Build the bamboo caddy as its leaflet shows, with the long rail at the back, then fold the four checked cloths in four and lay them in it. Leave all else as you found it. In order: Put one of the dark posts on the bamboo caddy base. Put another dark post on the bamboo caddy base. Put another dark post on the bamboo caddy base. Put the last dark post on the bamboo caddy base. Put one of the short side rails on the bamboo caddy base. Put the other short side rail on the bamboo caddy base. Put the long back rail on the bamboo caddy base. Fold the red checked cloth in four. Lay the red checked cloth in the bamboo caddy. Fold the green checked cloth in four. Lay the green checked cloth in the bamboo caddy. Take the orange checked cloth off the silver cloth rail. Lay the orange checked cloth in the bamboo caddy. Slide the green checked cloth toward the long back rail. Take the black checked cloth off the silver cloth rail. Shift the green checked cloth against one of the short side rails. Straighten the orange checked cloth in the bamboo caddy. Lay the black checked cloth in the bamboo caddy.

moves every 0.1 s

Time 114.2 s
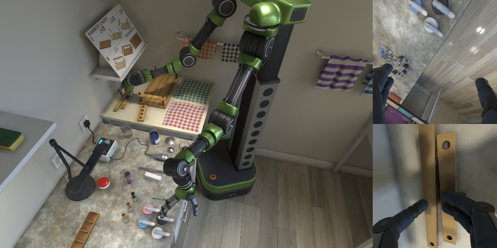C547 R392797598464593509591537482021t500480645i512519647m488519647e507717599 L495756360475588459593533514126t500575645i512426647m488426647e544710449

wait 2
R501500501
R501501501
R501501501
R501502501
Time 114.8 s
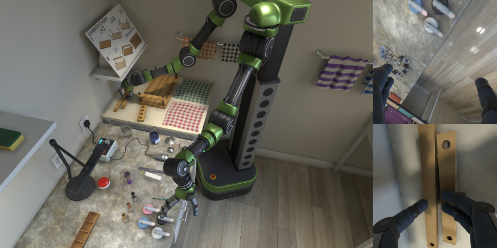C547 R392797598464593509591537482021t500480645i512519647m488518647e507717599 L495756360475588459593533514126t500575645i512426647m488426647e544710449

R501502501
R501499501m500501500
hold
hold
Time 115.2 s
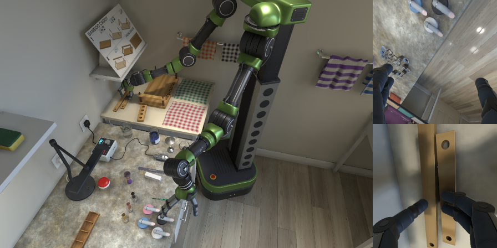C547 R392797597464593509591537482020t500480645i512518646m488517646e506717599 L495756360475588459593533514126t500575645i512426647m488426647e544710449

hold
Rm500502500
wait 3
R501500501m500501501
R502500501
R503501501
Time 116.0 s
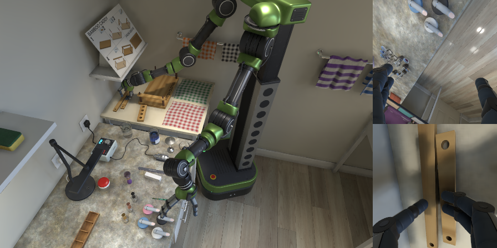C547 R392797597464593509591537482021t500480645i512518646m488518646e507717599 L495756360475588459593533514126t500575645i512426647m488426647e544710449

R505501500
R507500500
R508500499m500503501
R510500499
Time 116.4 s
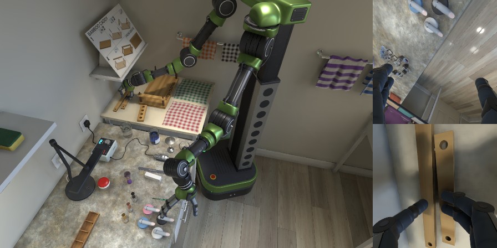C547 R393798597464593509591537482020t500480645i512518646m488517646e508718599 L495756360475588459593533514126t500575645i512426647m488426647e544710449

R510500499
R511501499i500501501
R511501499m500504502
R510501499
